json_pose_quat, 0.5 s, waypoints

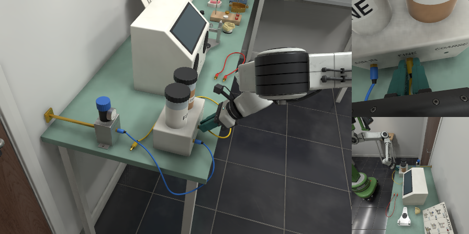R 845 -65 920, 67 5 -74, 8 -100 0, 13. Base. Camera 696 698 1644, 23 -71 -67, -93 -35 4
{"arm": {"position": [0.845, -0.065, 0.920], "rotation": [0.014, -0.932, -0.036, -0.361], "gripper": 0.013}, "base": [0.000, 0.000, 0.000]}

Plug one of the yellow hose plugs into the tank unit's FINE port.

{"arm": {"position": [0.843, -0.066, 0.920], "rotation": [0.014, -0.931, -0.036, -0.363], "gripper": 0.024}}
